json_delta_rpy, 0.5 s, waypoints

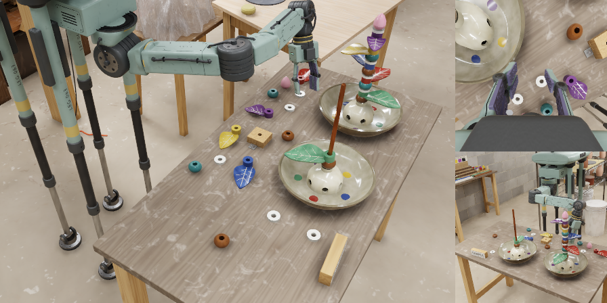R 655 402 105, 27 -19 -94, -55 -83 0, 52. Base. Camera 1155 -851 998, -40 63 -67, 84 55 0

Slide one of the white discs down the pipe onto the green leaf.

{"arm": {"position": {"x": -52.7, "y": 84.1, "z": -39.8}, "rotation": {"roll": 1.0, "pitch": 1.4, "yaw": 3.4}}, "base": {"forward": -0.1, "left": 0.0, "turn_left": 0.0}}
